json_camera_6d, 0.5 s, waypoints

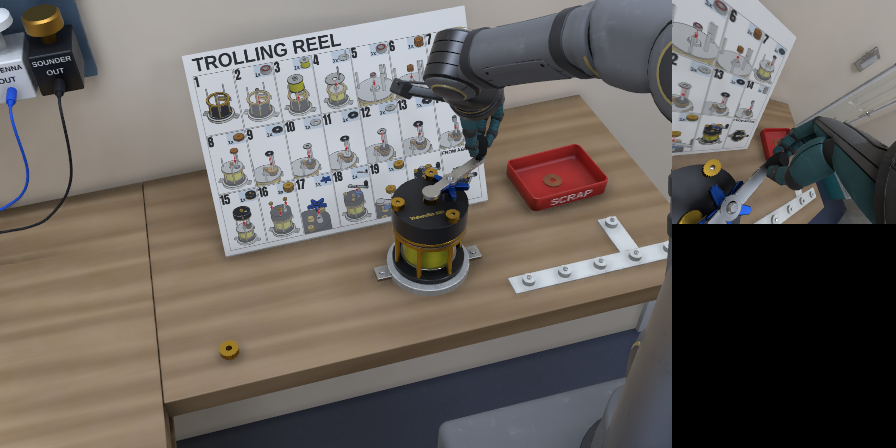R 192 -108 1018, 5 71 70, 57 -60 56, 14, tips 13 26 104, 20 52 105, 6 53 105. Base. Camera 1658, -6 -71 -70
{"arm": {"position": [0.192, -0.108, 1.018], "rotation": [-0.820, -0.370, 0.436, 0.569, -0.601, 0.561], "gripper": 0.014, "thumb": [0.013, 0.026, 0.104], "index": [0.020, 0.052, 0.105], "middle": [0.006, 0.053, 0.105]}, "base": [0.000, 0.000, 0.000]}

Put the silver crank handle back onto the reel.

{"arm": {"position": [0.192, -0.108, 1.017], "rotation": [-0.820, -0.371, 0.435, 0.569, -0.601, 0.561], "gripper": 0.016, "thumb": [0.013, 0.025, 0.104], "index": [0.019, 0.054, 0.105], "middle": [0.005, 0.054, 0.105]}, "base": [0.000, 0.000, 0.000]}
